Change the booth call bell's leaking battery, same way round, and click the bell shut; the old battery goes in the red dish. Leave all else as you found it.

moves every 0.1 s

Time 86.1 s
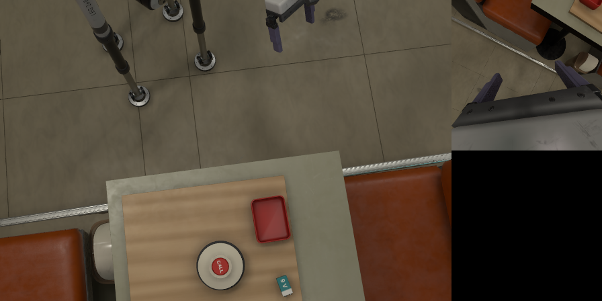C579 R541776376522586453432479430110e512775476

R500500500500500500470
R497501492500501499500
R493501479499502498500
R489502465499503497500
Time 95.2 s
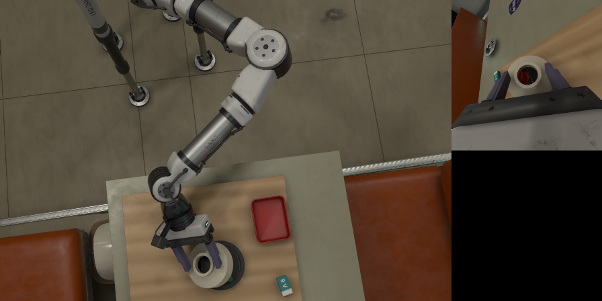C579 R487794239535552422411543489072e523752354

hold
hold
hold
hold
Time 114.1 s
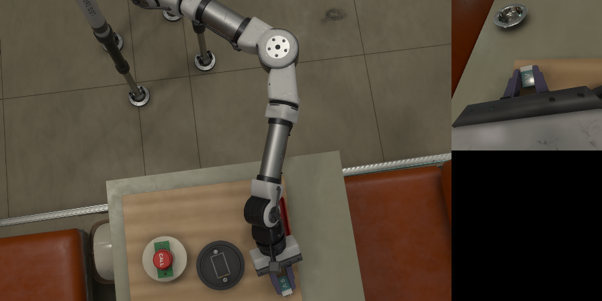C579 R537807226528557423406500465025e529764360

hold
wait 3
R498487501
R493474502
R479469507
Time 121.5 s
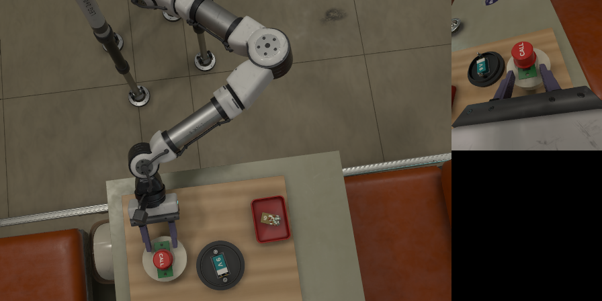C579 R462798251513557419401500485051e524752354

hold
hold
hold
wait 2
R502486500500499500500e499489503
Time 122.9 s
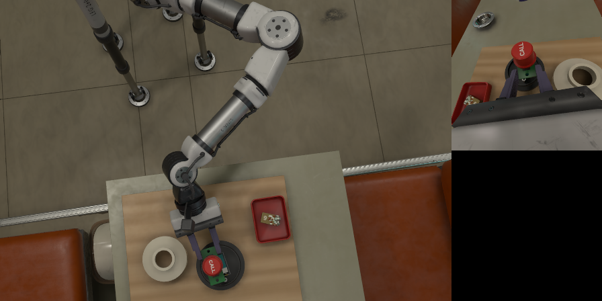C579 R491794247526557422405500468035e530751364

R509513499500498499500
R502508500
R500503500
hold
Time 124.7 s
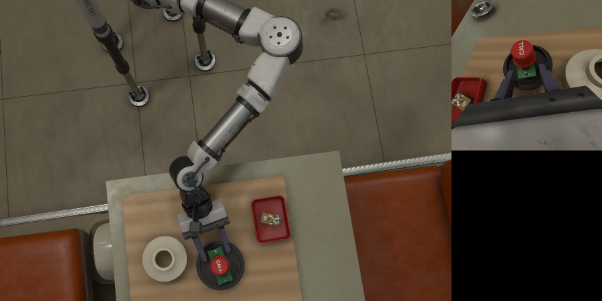C579 R495804247528557423406500465049e530756363

hold
hold
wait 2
R499486500500500500523
R494473500500501500500
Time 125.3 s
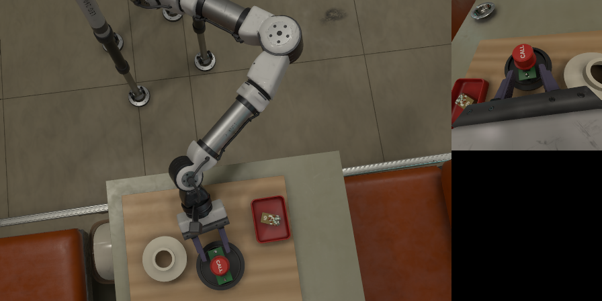C579 R494800246528557423406500465052e530755363

R476473498500505500500e493483495
R458481494500510500500e489486488
R447491493500512500500e486494481
R445498493500511500500e485499478
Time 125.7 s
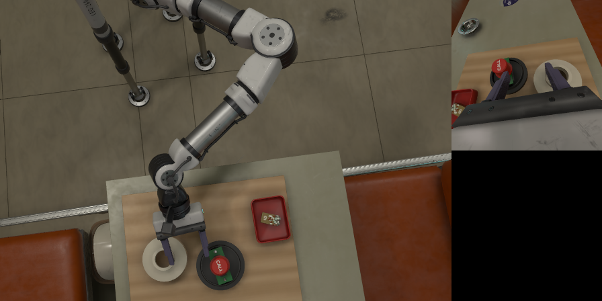C579 R476793244517557420402500479072e526750359

R452501494500510500500e486501480
R464501496500508500500
R481501498
R494500499
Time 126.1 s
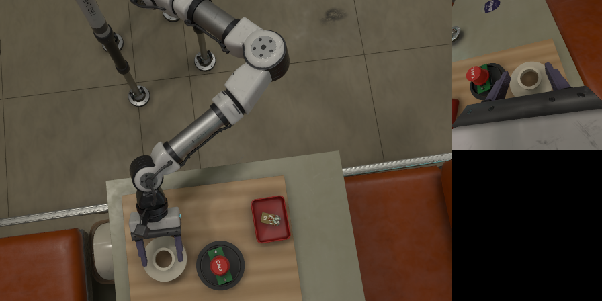C579 R463794243510557419401500487072e521750352

R499500500
hold
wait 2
R500507500501501500500
R500513500
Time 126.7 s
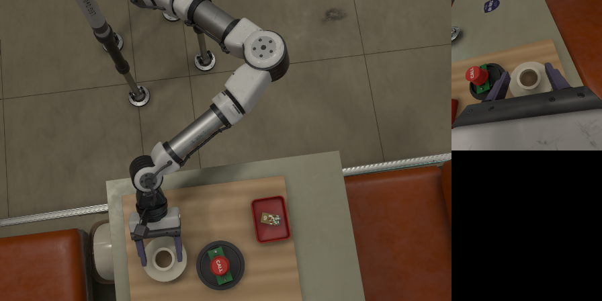C579 R463795243510558419401500488072e521751352

R500514499
R500511500
R500506500
hold
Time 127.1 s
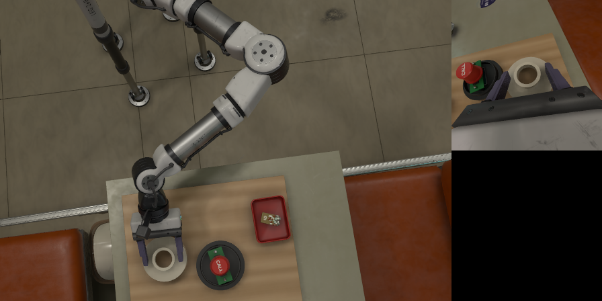C579 R463799242509558419401500488072e522754351

hold
hold
R501500500500500500469
hold
R500500500
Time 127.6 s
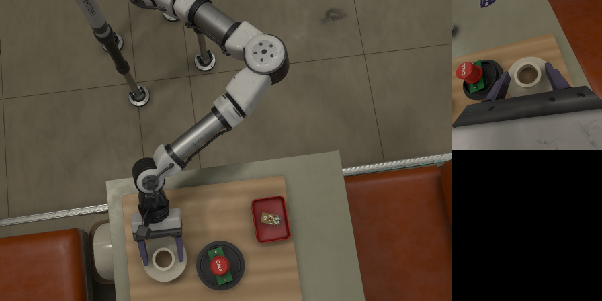C579 R463799242509558419401500488070e522754351

hold
hold
hold
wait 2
R501488500
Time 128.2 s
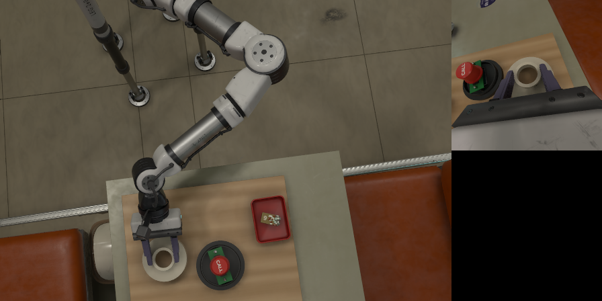C579 R463799242509558419401500488052e522754351

R503476500500499500500
R512466499500497500500e500478508
R521462497500496500500e501477511
R532465496500495500500e504481514
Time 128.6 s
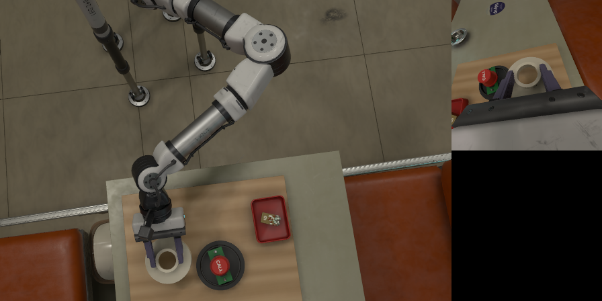C579 R467788242512558419401500486052e522746354

R539472495500494500500
R543476494500494500500
R544479494500495500500
R543488495500495500500
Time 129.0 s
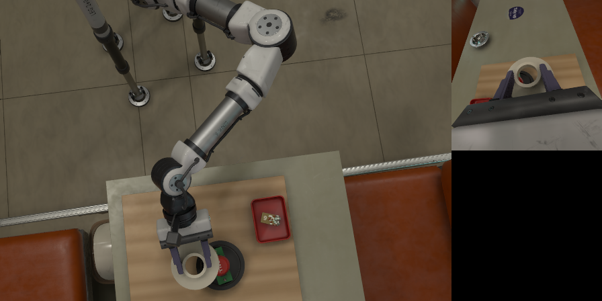C579 R486775240519558421403500477052e525742361

R540500495500494500500
R527514497500495500500
R511520498500497500500
R502514500
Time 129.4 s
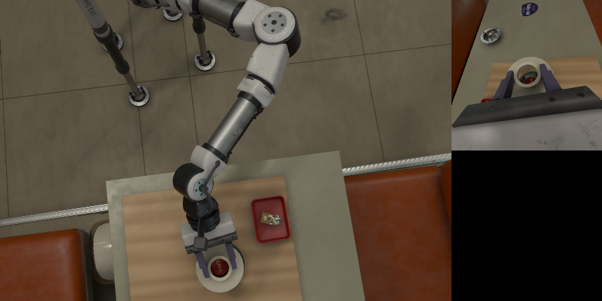C579 R498779238524559423404499470052e527745362

R500505500
hold
hold
hold
R499512500
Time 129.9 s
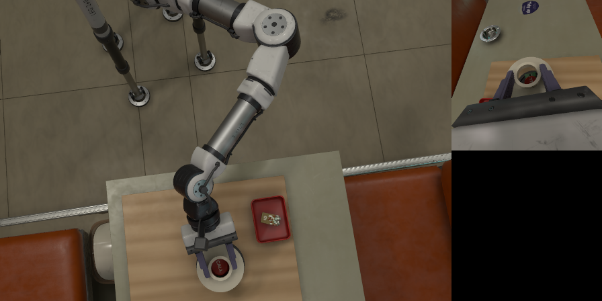C579 R498781238524559423405500470052e527746362

R499524501499499500500e501509497
R499529500
R499526500
R500520501
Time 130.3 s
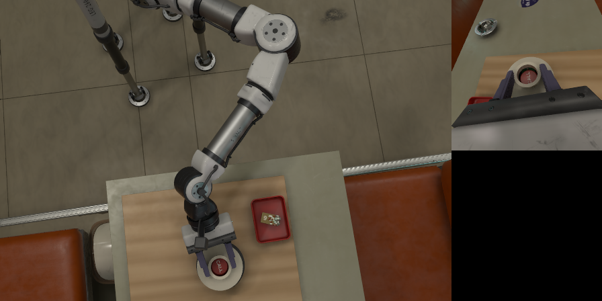C579 R497791238525558422405499469052e528751361

R500514501
R500512500
R500512500
R500512500
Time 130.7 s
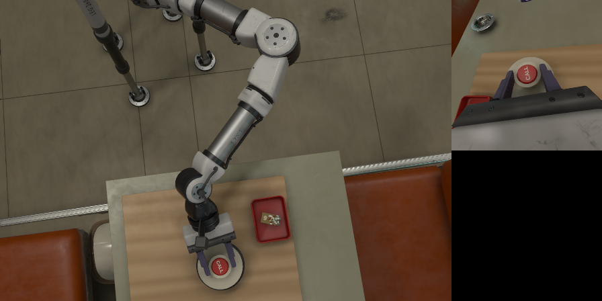C579 R497796238525557422405500469052e528754361

R500516500
R500516500
hold
R499516500503500501500
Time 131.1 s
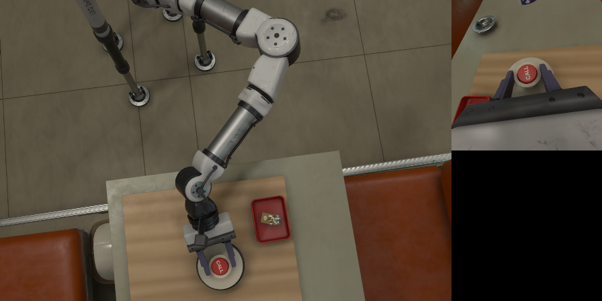C579 R497796238526555421405500469052e529755361

hold
hold
R500512500
R500507500
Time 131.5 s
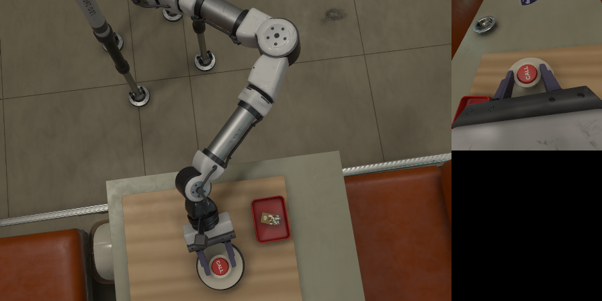C579 R497796238526555421405500469052e529755361

R499503500
R499499500e498491500
R499498500e498493499
hold
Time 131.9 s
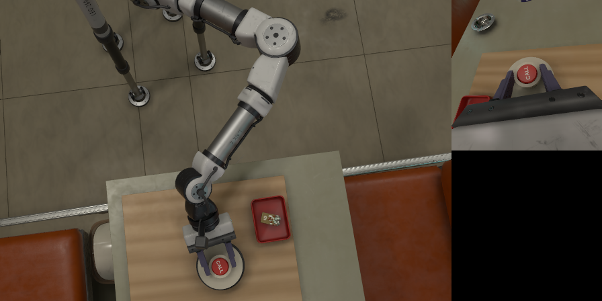C579 R497796238525558422405500469052e528753361

hold
hold
R499498500500500500522
hold
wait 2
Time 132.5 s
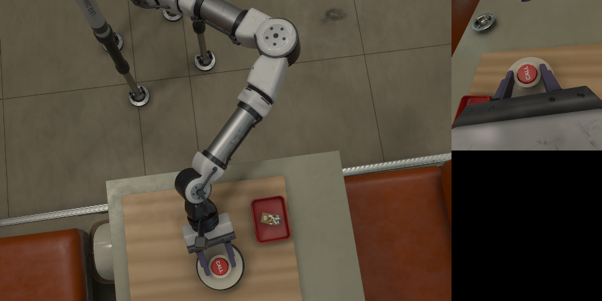C579 R497796238525557422405500469059e528753360

hold
R501501501
hold
hold
hold
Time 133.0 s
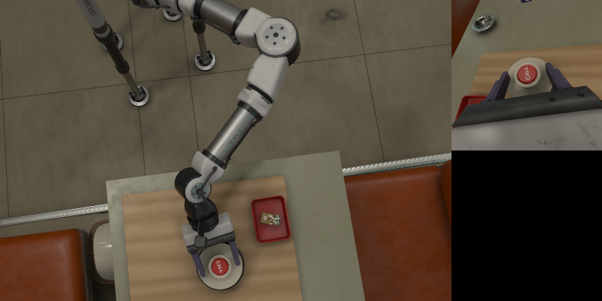C579 R497796239525558422405500469074e528753361

hold
R500487501
R499473504
R495464515
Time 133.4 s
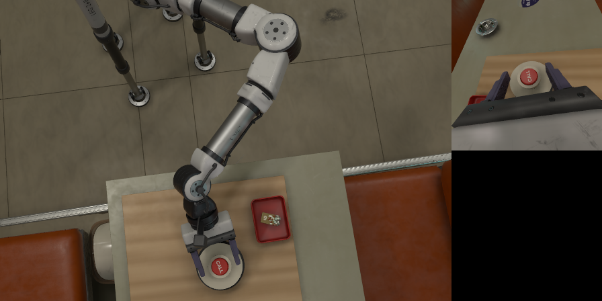C579 R497788240525558422405500469074e528750362

R492463525
R492468527e503476520
R493477522
R496488512
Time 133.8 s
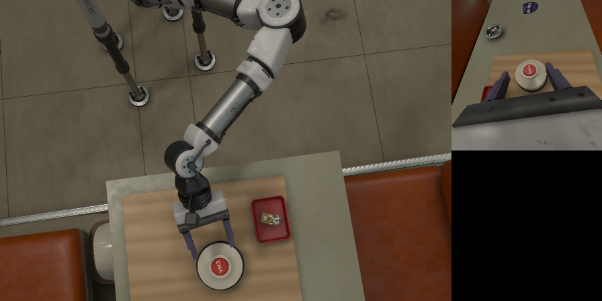C579 R494776250525557422405500469074e529741369

hold
hold
hold
hold
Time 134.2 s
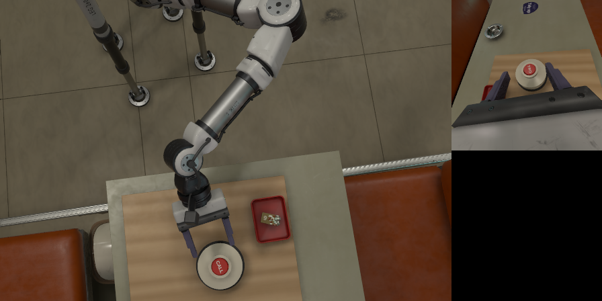C579 R494776250525558422405500469074e529740370

hold
R500500500
hold
hold
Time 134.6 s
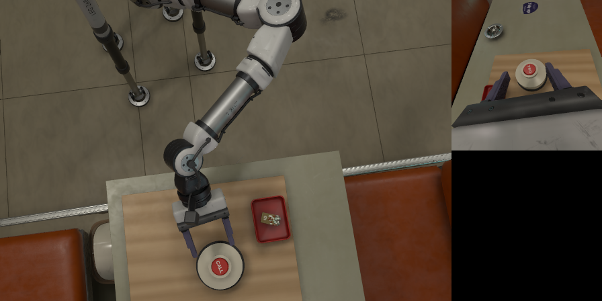C579 R494776250525558422405500469074e529740370

done
